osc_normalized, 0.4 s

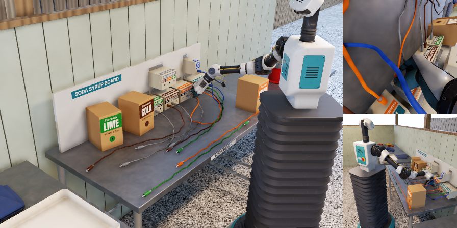R 419 -659 57, 36 -59 -72, 56 75 -34, 8, tips 18 31 123, 15 64 126, 7 45 63, -10 43 56, -22 42 51. Base. Camera 631 1645 1053, -2 -90 -44, -100 2 1

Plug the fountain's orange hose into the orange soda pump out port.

[-0.065, 0.067, 0.002, -0.032, -0.021, -0.093, 0.81, -0.005, -0.005, 0.001, 0.000, 0.007, -0.006, 0.000, 0.000, 0.012, 0.001, -0.007, 0.014, -0.004, -0.003, 0.008, 0.000, 0.000, 0.000]
